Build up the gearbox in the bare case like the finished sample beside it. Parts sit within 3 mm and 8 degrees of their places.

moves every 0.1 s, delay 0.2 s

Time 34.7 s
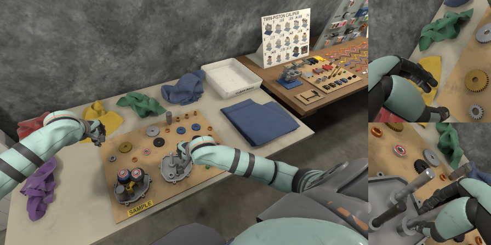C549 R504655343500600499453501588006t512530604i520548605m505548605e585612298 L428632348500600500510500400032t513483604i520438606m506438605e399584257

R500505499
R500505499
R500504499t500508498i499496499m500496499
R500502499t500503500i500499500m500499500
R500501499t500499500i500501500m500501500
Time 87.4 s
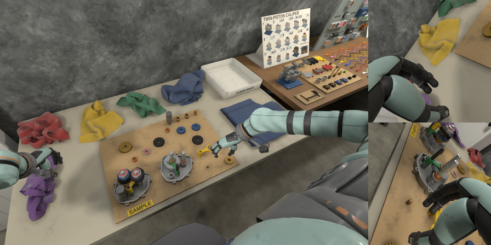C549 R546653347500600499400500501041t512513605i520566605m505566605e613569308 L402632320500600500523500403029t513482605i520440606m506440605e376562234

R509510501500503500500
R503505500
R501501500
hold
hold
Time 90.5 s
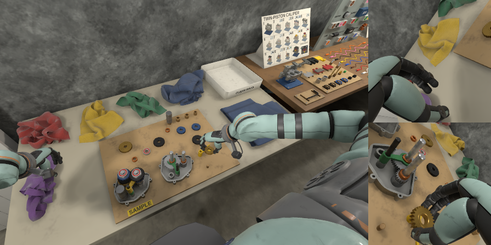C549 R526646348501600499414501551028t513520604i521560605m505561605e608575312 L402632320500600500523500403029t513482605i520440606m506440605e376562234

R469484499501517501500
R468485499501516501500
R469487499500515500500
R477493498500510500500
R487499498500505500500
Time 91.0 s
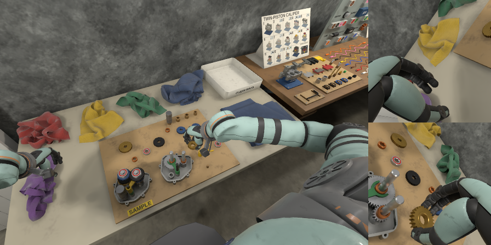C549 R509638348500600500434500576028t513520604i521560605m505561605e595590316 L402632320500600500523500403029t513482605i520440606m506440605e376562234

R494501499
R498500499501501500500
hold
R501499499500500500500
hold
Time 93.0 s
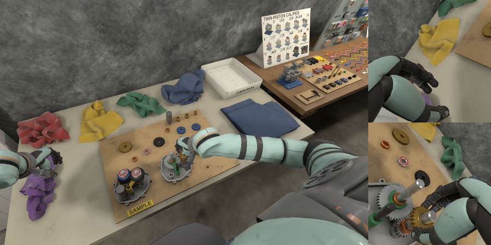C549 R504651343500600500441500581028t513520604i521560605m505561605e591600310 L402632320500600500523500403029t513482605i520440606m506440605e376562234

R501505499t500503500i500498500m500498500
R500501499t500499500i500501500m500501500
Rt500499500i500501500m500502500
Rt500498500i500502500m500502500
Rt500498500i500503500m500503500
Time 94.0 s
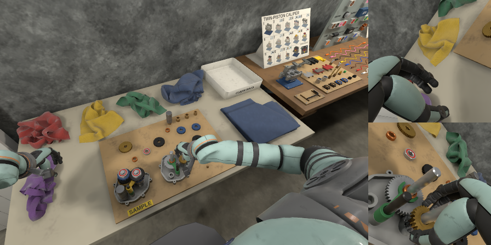C549 R504655343500600500441500580037t513515605i521564605m505565605e591601309 L402632320500600500523500403029t513482605i520440606m506440605e376562234

R499462500t500497500i499502500m500502500
R496464501t500492500i500508500m500507500
R491472502t500488500i500512500m500511500
R476483507
R462494512
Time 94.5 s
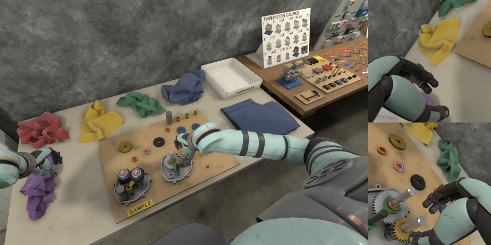C549 R502639343500600500441500580046t512510605i520569605m505569606e590597314 L402632320500600500523500403029t513482605i520440606m506440605e376562234

R454502515
R451507515
R451511515
R452513515500499501500
R453515515
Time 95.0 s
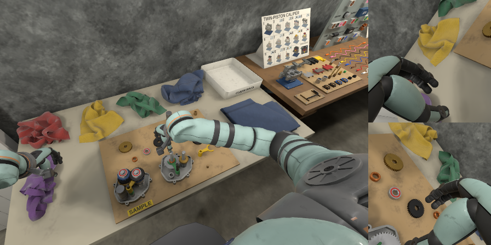C549 R480640350501600499441501580061t512502605i520576605m505576605e565603321 L402632320500600500523500403029t513482605i520440606m506440605e377562234

R454516514
R455518514
R455520515
R458521513501499501500
R465520511
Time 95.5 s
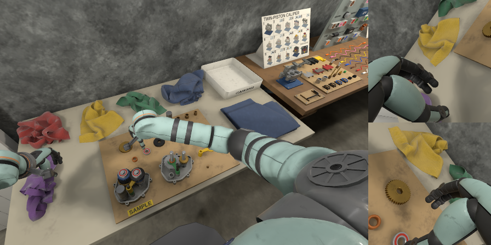C549 R453649359501600498440502580061t512502605i520576605m505576605e537601322 L402632320500600500523500403029t513482605i520440606m506440605e377562234

R478515508
R489510504
R497505501
R500501500501500500500
R501500500
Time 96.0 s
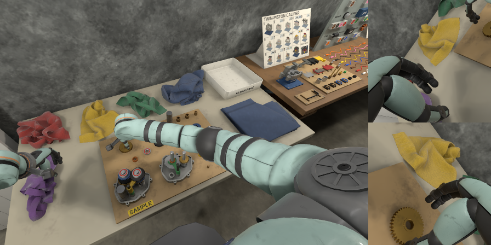C549 R439658363500600499439501579062t512502605i520576605m505576605e522597320 L402632319500600500523500403029t513482605i520440606m506440605e377561234

hold
hold
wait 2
R502498499
R503498500
hold
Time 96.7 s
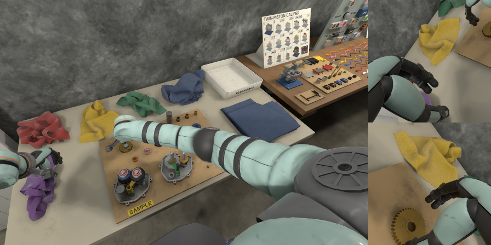C549 R439659364501600500439501579062t512502605i520576605m505576605e521597319 L402632319500600500523500403029t513482605i520440606m506440605e377561234

hold
hold
R502502499
R502507499t500502500i500497500m500497500
R501512499t500505500i500495500m500495500
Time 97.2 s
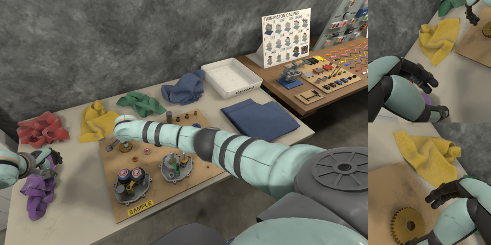C549 R440660364501600500439501579062t512502605i520576605m505576605e521597319 L402632319500600500523500403029t513482605i520440606m506440605e377562234

R501515499i500495500
R502512499t500504500i500495500m500495500
R501507499t500504500i500495500m500495500
R502503499t500501500i500495500m500495500
R502500499t500504500i500499500m500499499
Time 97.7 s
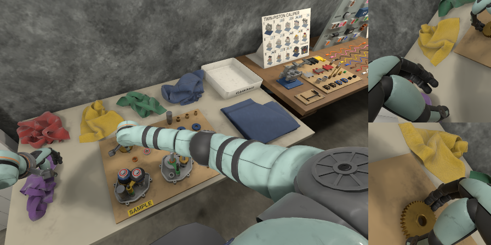C549 R440667364501600500439501579051t513507605i520570605m505570606e518598317 L402632319500600500523500403029t513482605i520440606m506440605e377562234

Rt501509500i500498500m500497499
Rt501514499i499496500m500495499
Ri499495500
Rt501513499i499493500m500493500
R502498500m500493499
R502494500
R503488499t500513499e506497506
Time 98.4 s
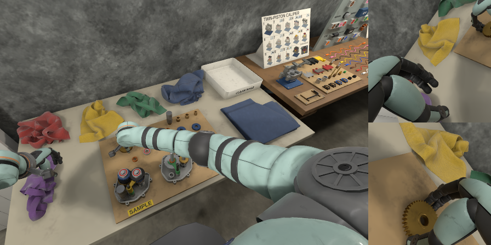C549 R440667364500600500439500579049t513508605i520569606m505570605e518598317 L402632320500600500523500403029t513482605i520440606m506440605e377562234

R510481496500503500500
R520477493500506500500
R531474491500509500500
R538472489500512500500
R540474488500515500500
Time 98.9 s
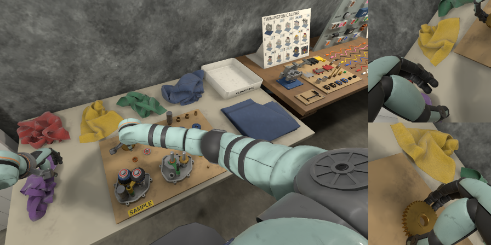C549 R448657361500600500446500584049t513508605i520569606m505570605e531601320 L402632319500600500523500403029t513482605i520440606m506440605e377562234

R539476489500517500500
R538478489500517500500
R537480489500517500500
R536481489499517499500e516512486
R537481489499517499500
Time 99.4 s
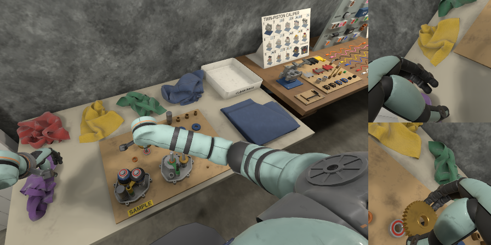C549 R468645355499600500474500597049t513508605i520569606m505570605e547610314 L402632320500600500523500403029t513482605i520440606m506440605e377562234

R539481489500517499500
R540482489500517499500
R539485489500515499500
R536488489500512499500
R526494492500508499500
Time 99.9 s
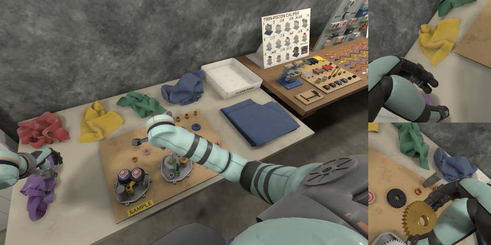C549 R489636350499600500505500600049t513508605i520569606m505570605e554618303 L402632320500600500523500403029t513482605i520440606m506440605e377562234

R515499495500505499500e506503493
R507500497
R503500499
hold
hold
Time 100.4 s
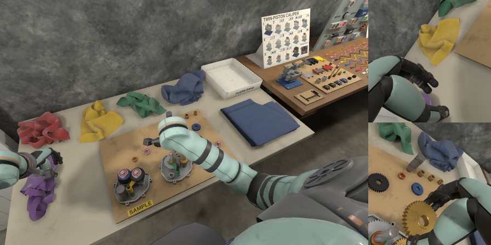C549 R497635348500600500513500599049t513508605i520569606m505570605e558621298 L402632320500600500523500403029t513482605i520440606m506440605e377562234

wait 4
R500499499
hold
R501498499
hold
R500498498
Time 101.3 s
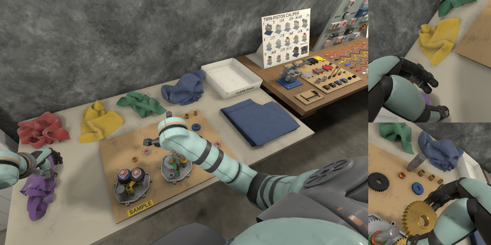C549 R497635348500600500513500599049t513508605i520569606m505570605e558621298 L402632320500600500523500403029t513482605i520440606m506440605e377562234

R496500495
R492502491
R491504489
R493505490
R496506493
R498507496
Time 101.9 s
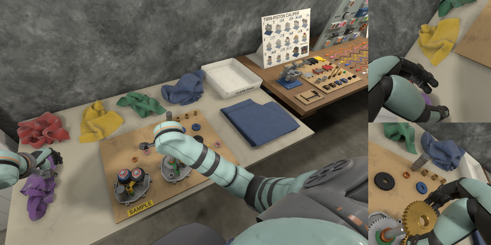C549 R493638344500600500513500599049t513508605i520569606m505570605e555622295 L402632320500600500523500403029t513482605i520440606m506440605e377562234

R500508498
R501509500
R501513500e507497506
R500518499e508497506
R500521499e508497505
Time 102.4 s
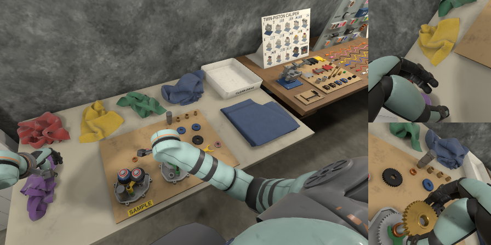C549 R492643343500600500513500599049t513508605i520569606m505570605e557621296 L402632320500600500523500403029t513482605i520440606m506440605e377562234

R501522499e507498504
R501518499e505498503
R502512499t500510499i500495499m500495499e503499502
R501505499t500503500i500498500m500498500e501499502
Rt500499500i500501500m500501500
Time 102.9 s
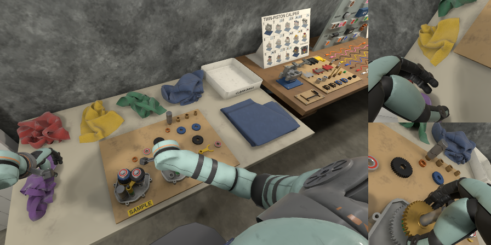C549 R492655343500600500513500599049t513508605i520569606m505570605e561620298 L402632320500600500523500403029t513482605i520440606m506440605e377562234

R501500499t500499500i500502500
Rt500498500i500502500m500502500
R501499500t500498500i500502500m500502500
Rt500497500i500503500m500503500
Rt500498500
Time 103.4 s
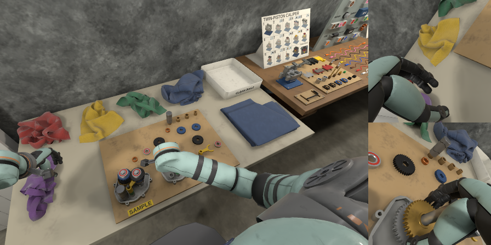C549 R492656343500600500513500599053t512506605i520571605m505572605e561620298 L402632320500600500523500403029t513482605i520440606m506440605e377562234

Rt500499500
R501495499
R501490499
R500481499
R500469500
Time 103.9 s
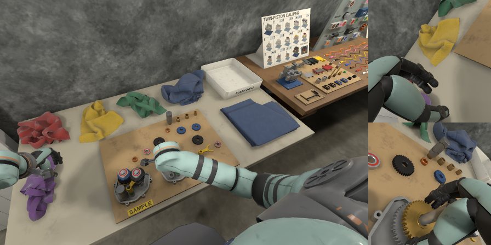C549 R492654343500600500513500599058t512504605i520574605m505574605e561620298 L402632320500600500523500403029t513482605i520440606m506440605e377562234

R501466500t500505500i500496500m500495500e488502497
R501470501500501500500e488501499
R503478509i500496500
R505489522500502500500t500503500
R507500533500504500500t500501500
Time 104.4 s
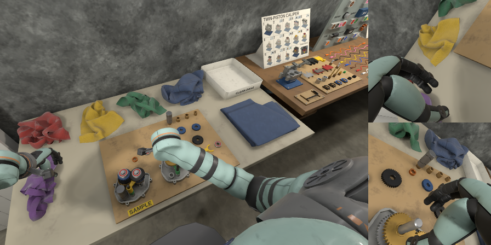C549 R493639345500600500514500599049t513508605i520570605m505570605e556621297 L402632320500600500523500403029t513482605i520440606m506440605e377562234

R508508541500505500500t500504500i500498500m500498500
R510513545501506500500t500501500i500499500m500499500e506483528
R510516544501506500500m500501500e505482527
R510518543500506500500t500499500i500501500m500501500e501483524
R510520543501506501500t500499500
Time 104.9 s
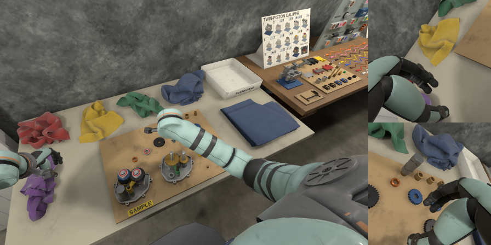C549 R496645367500600499523501597045t513511605i520568605m505569605e557614310 L402632320500600500523500403029t513482605i520440606m506440605e377562234

R509522540501505501500
R508522534501504500500
R506518525
R504512514
R502507505
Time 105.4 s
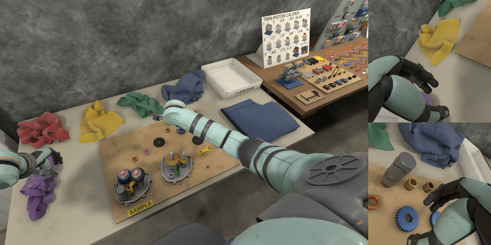C549 R501657387500600499532501595047t513510605i520569605m505569605e553606319 L402632320500600500523500403029t513482605i520440606m506440605e377562234

R501503501
hold
R500499499500501500500
hold
hold
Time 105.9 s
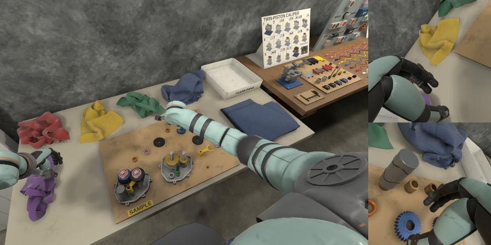C549 R501659389500600500532500595047t513510605i520569605m505569605e552606320 L402632320500600500523500403029t513482605i520440606m506440605e376562234

R501499499
R501501499
R501504499
R500509499t500505500i500495500m500495500
R499514500
R500514500i500495500m500495500
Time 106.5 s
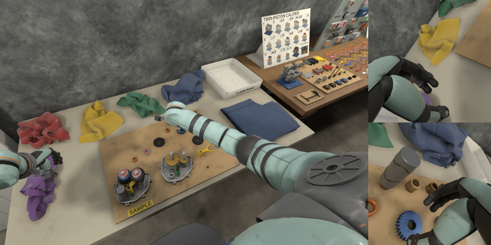C549 R501661389500600499532500595047t513510605i520569605m505569605e551606319 L402632320500600500523500403029t513482605i520440606m506440605e376562234

R501510499t500504500i500494500m500495500
R501506499t500501500i500494500m500495500
Ri500499500m500499500
Rt501507499i499498499m500499499
Rt501513498i499496499m500497499
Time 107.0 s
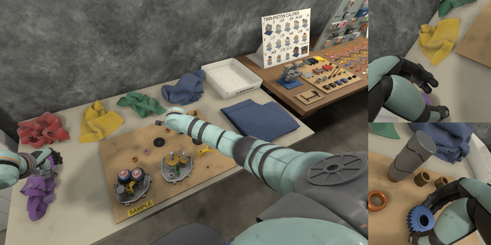C549 R501667389500600500532500595037t513513605i520562606m505562605e549606319 L402632320500600500523500403029t513482605i520440606m506440605e377562234

Rt501514498i499495499m500495499
Ri499493499m500494499
Rt501513498
R501497499
R501491499
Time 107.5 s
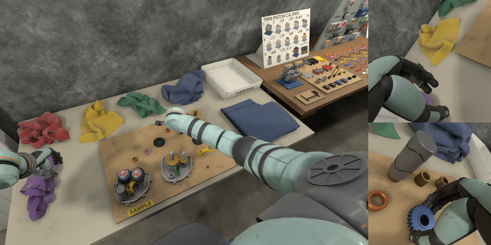C549 R501667389500600500532500595035t513515605i520562605m505563605e549606319 L402632320500600500523500403029t513482605i520440606m506440605e377562234

R501483494500498500500e510499501
R502476485500496500500
R503471475500493500500
R504467467500489501500
R504466462500486500500
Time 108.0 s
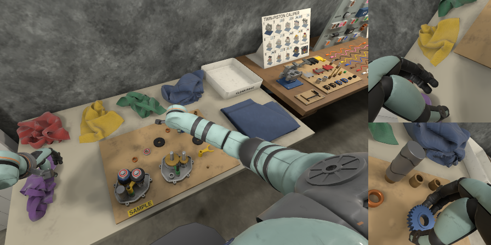C549 R501658383500600500526500597035t513515605i520562605m505563605e557608317 L402632319500600500523500403029t513482605i520440606m506440605e377562234

R504468461500484500500e529503490
R504471461499483500500e528500492
R504472460499483499500e525499491
R504474460499484499500e522498491
R504478461499485500500
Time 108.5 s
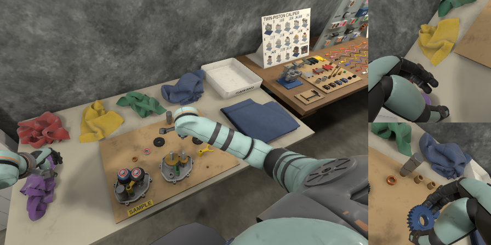C549 R503641362500600500496500600035t513515605i520562605m505563605e573610311 L402632320500600500523500403029t513482605i520440606m506440605e376562234

R504485468500489500500
R502493480500494500500
R501498489499497500500
R501500495
hold
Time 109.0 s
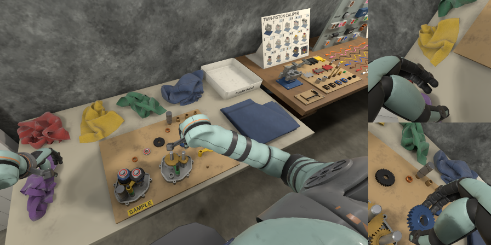C549 R504635348500600500479500598035t513515605i520562605m505563605e580610307 L402632320500600500523500403029t513482605i520440606m506440605e376562234

R500499498
hold
R501498499
hold
R500499497
R499501492
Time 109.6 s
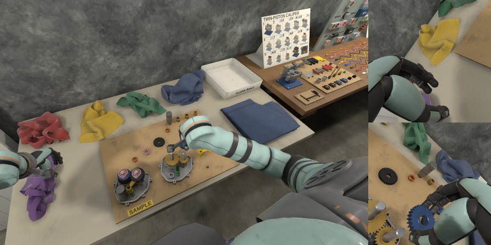C549 R505635348500600499479500598035t513515605i520562605m505563605e580610306 L402632320500600500523500403029t513482605i520440606m506440605e376562234

R498503490t500513498m500494498
R498505490
R499506491
R500506495
R500507498
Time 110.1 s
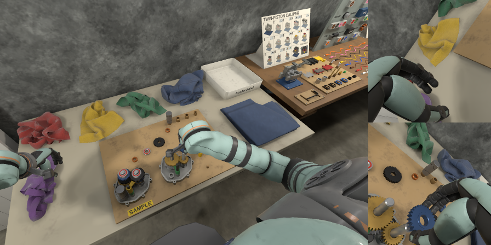C549 R504638344500600500479500598035t513515605i520562605m505562605e580612304 L402632320500600500523500403029t513482605i520440606m506440605e376562234

R501508499
R501510499
R500514499
R501517499
R501518499e503499500
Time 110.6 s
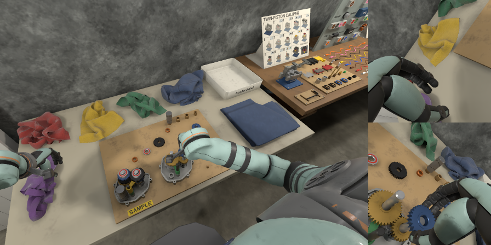C549 R504644343500600500479500598035t512515605i520562605m505562605e581612302 L402632320500600500523500403029t513482605i520440606m506440605e376562234

R501516499e502498501
R501511499
R501507499t500506499i500497499m500497499
R500503499t500499500i500499500m500499500
R500500499i500501500m500501500
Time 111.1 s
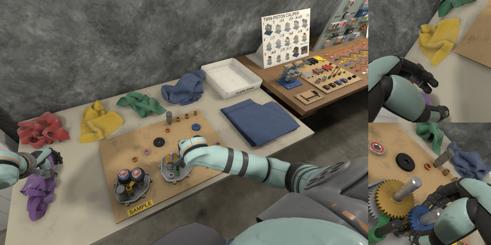C549 R504653343500600499479501598035t512515605i520562605m505563605e582612302 L402632320500600500523500403029t513482605i520440606m506440605e376562234

Rt500499500i500502500m500502500
Rt500499500i500503500m500503500
Rt500498500i500503500m500503500
Rt500497500i500503500m500503500
R501495499
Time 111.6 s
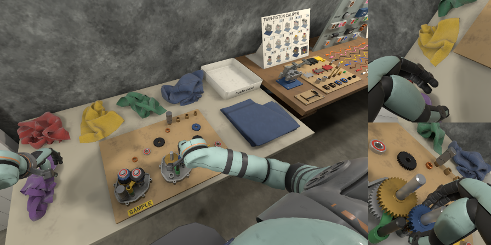C549 R504654343500600499479501598040t512513605i520565605m505565605e582612302 L402632320500600500523500403029t513482605i520440606m506440605e376562234

R501490499t500499500m500501500
R500482499
R500472500
R501470501t500495500i500506500m500505500
R503476503m500506500e498497508
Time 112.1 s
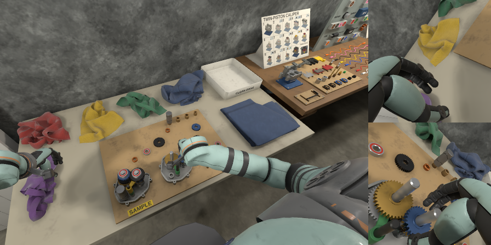C549 R504648343500600499479500598044t512511605i520567605m505567605e581612302 L402632320500600500523500403029t513482605i520440606m506440605e376562234

R507487511500501500500e503493509
R512498522500502500500e507490509
R516508530500503500500e509489509
R519516535500504500500e509489508
R520519537501505500500e507490508
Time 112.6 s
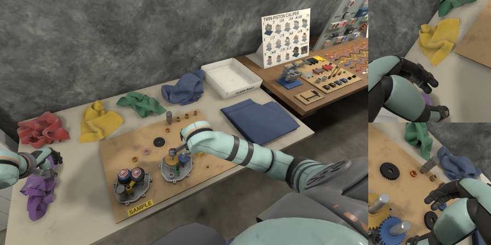C549 R507641350500600499481501598055t512506605i520573605m505573605e584608307 L402632320500600500523500403029t513482605i520440606m506440605e376562234

R520521537501505500500
R518523533501504500500
R516522529501503500500
R512519521500502500500
R506513510
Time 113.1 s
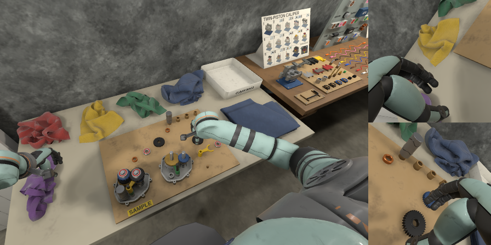C549 R517653370500600499489501599055t512506605i520573605m505573605e585604310 L402632320500600500523500403029t513482605i520440606m506440605e376562234

R502507503
R501503501
hold
R500499499
hold
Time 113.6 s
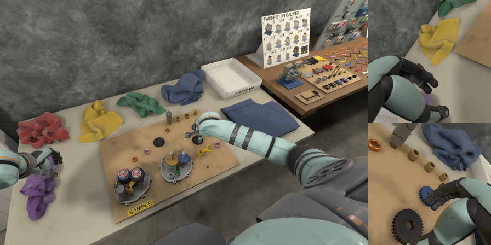C549 R520659375500600499490501600055t512506605i520573605m505573605e584604311 L402632320500600500523500403029t513482605i520440606m506440605e376562234

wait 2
R500502498
R500507498t501502500i500497500m500497500
R500512498t501504500i500495500m500495500
R500515498i500495500m500495500
R500512499t500504500i500495500m500495500
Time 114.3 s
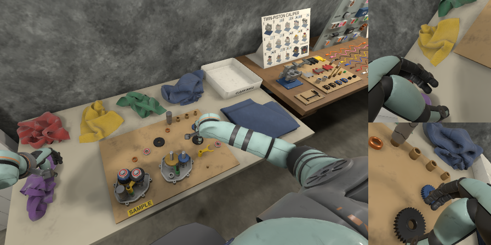C549 R520662375500600499490501600053t513507605i520572605m505572605e583606310 L402632320500600500523500403029t513482605i520440606m506440605e376562234

R500508499t500504500i500495500m500495500
Rt500504500i500495500m500495500
R500500499t500503500i499499500m500499500
Rt500508499i499498500m500498499
Rt501513498i499496499m500496499
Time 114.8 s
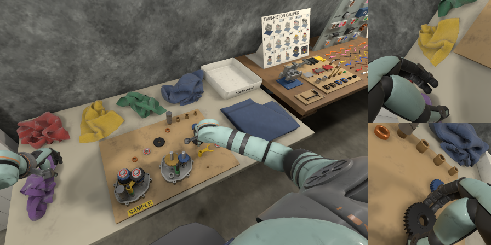C549 R520667375500600499490501600045t513509605i520566605m505566605e582607309 L402632320500600500523500403029t513482605i520440606m506440605e376562234

Ri500495499m500495499
Rt501513498i500493499m500493499
hold
R501494499
R500488498
R496481495
R490474489e501498502
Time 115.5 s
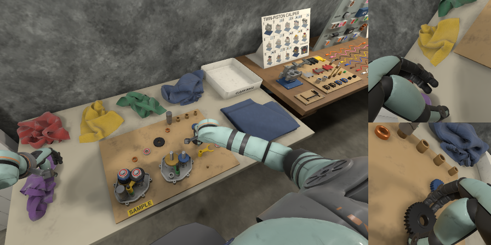C549 R520666375500600499490501600043t513511604i521566605m505566605e583606309 L402632320500600500523500403029t513482605i520440606m506440605e376562234

R484469482500501500500e498500501
R479467477
R476466474
R475467473
R474469472500501500500
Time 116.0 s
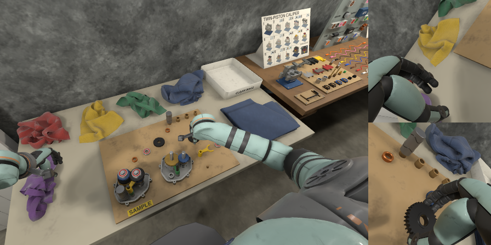C549 R512651366500600499491501600043t513511604i521566605m505566605e580608309 L402632320500600500523500403029t513482605i520440606m506440605e376562234

R474471471
R476475473
R479480476e474510496
R485489483
R492497490
